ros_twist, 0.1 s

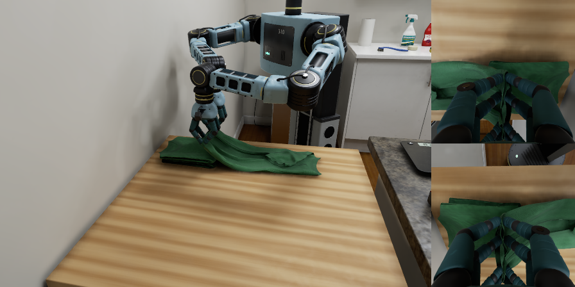R 427 60 956, 2 0 -100, -78 62 -2, 0, tips 19 -10 129, 19 7 128, -19 8 129, -19 -8 129. L 501 154 956, 0 -2 -100, 78 -62 1, 0, tips 19 10 129, 19 -6 128, -19 -8 129, -19 8 128. Base. Camera 909 1108 1425, -38 -82 -43, -90 43 -2

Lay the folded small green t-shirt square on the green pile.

right_twist: {linear: {x: 0.056, y: -0.039, z: 0.002}, angular: {x: -0.04, y: -0.05, z: 0.03}}
right_gripper: {position: 0.000}
right_thumb: {thumb_x: 0.000, thumb_y: 0.000, thumb_z: 0.000}
right_index: {index_x: 0.000, index_y: 0.000, index_z: 0.000}
right_middle: {middle_x: 0.000, middle_y: 0.000, middle_z: 0.000}
right_ring: {ring_x: 0.000, ring_y: 0.000, ring_z: 0.000}
left_twist: {linear: {x: 0.053, y: -0.042, z: -0.007}, angular: {x: 0.00, y: 0.00, z: 0.00}}
left_gripper: {position: 0.000}
left_thumb: {thumb_x: 0.000, thumb_y: 0.000, thumb_z: 0.000}
left_index: {index_x: 0.000, index_y: 0.000, index_z: 0.000}
left_middle: {middle_x: 0.000, middle_y: 0.000, middle_z: 0.000}
left_ring: {ring_x: 0.000, ring_y: 0.000, ring_z: 0.000}
cmd_vel: {linear: {x: 0.000, y: 0.000}, angular: {z: 0.00}}
